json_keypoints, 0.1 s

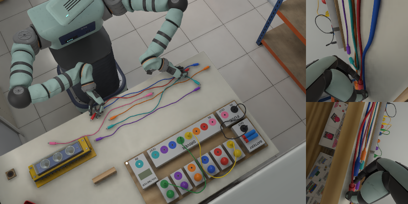R 552 -116 850, 48 -62 -61, 82 57 6, 10, tips 11 24 104, 13 56 105, 5 37 62. L 567 359 849, -12 78 -62, -98 -20 -6, 10, tips 10 -23 104, 13 -56 105, 6 -37 63. Base. Camera 1129 -121 2180, -34 19 -92, 50 86 -1
{"right": {"points": [494.4, -40.7, 923.6, 539.8, -124.3, 848.9, 564.4, -107.1, 850.7], "thumb": [11.4, 23.7, 104.4], "index": [12.7, 55.9, 105.3], "middle": [5.1, 36.7, 62.1]}, "left": {"points": [581.5, 265.2, 922.6, 551.9, 355.5, 847.7, 581.7, 361.6, 849.6], "thumb": [10.1, -23.3, 104.3], "index": [12.9, -55.7, 105.2], "middle": [5.5, -37.1, 62.6]}, "base": [0.0, 0.0, 0.000]}

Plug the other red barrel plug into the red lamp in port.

{"right": {"points": [494.9, -40.8, 923.1, 541.9, -123.1, 848.4, 563.0, -108.4, 850.0], "thumb": [12.4, 27.2, 104.4], "index": [12.7, 51.9, 105.3], "middle": [5.0, 36.7, 62.3]}, "left": {"points": [581.4, 265.7, 921.5, 557.2, 357.1, 846.9, 576.8, 361.0, 848.1], "thumb": [13.1, -27.3, 104.3], "index": [12.9, -52.2, 105.2], "middle": [5.4, -36.3, 62.2]}, "base": [0.0, -0.1, 0.000]}
